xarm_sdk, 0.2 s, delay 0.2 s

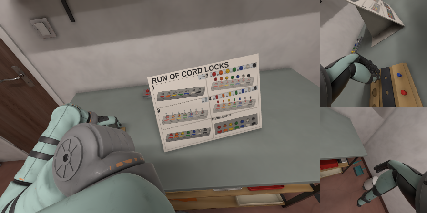R 428 -187 278, 0 0 -100, 100 0 0, 81, tips 13 -10 103, 18 89 104, 3 90 105. L 46 512 51, 0 0 -100, -98 -22 0, 1, tips 12 -32 104, 20 -45 105, 6 -47 105. Base. Head 62 39. Camera 105 75 516, 26 69 -68, 88 -46 -13
right.set_servo_cartesian([427.8, -186.6, 277.9, -179.9, 0.0, 90.0])
right.set_gripper_position(850)
right.move_thumb(12.6, -10.4, 103.3)
right.move_index(17.8, 89.0, 104.3)
right.move_middle(3.4, 89.6, 105.3)
left.set_servo_cartesian([45.8, 512.0, 51.2, 179.8, 0.0, -77.3])
left.set_gripper_position(9)
left.move_thumb(12.4, -32.4, 104.4)
left.move_index(20.0, -44.9, 105.4)
left.move_middle(5.8, -46.9, 105.1)
base.move(0.0, 0.0, 0.0)
head.move(62.5, 39.4)

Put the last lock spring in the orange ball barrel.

right.set_servo_cartesian([428.0, -185.8, 277.9, -179.8, 0.0, 90.0])
right.move_thumb(12.6, -10.3, 103.3)
left.set_servo_cartesian([113.5, 562.9, 71.2, 179.9, -0.1, -77.3])
left.set_gripper_position(0)
left.move_thumb(12.6, -33.6, 104.0)
left.move_index(19.8, -45.1, 105.3)
left.move_middle(5.7, -46.1, 104.7)
head.move(62.4, 39.4)
